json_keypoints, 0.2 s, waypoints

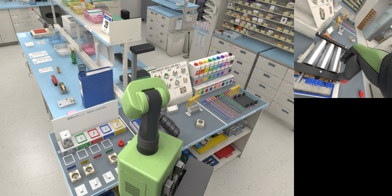R 388 -671 138, 2 0 -100, -60 -80 -1, 44, tips 18 13 125, 24 72 125, 6 72 125, -10 41 65. Base. Camera -155 406 1209, 38 -71 -58, -86 -51 5
{"arm": {"points": [385.7, -670.9, 258.1, 407.3, -645.0, 138.5, 368.3, -696.3, 137.8], "thumb": [17.8, 12.8, 125.0], "index": [23.5, 72.2, 125.3], "middle": [6.3, 72.3, 125.4], "ring": [-10.0, 40.5, 65.5]}, "base": [0.0, 0.0, 0.000]}

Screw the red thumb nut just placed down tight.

{"arm": {"points": [370.0, -669.4, 258.2, 387.1, -647.3, 138.1, 352.4, -692.0, 138.2], "thumb": [18.5, 21.5, 124.5], "index": [23.5, 72.0, 125.3], "middle": [6.5, 71.7, 125.5], "ring": [-9.7, 40.5, 65.3]}, "base": [-0.1, 0.0, 0.000]}
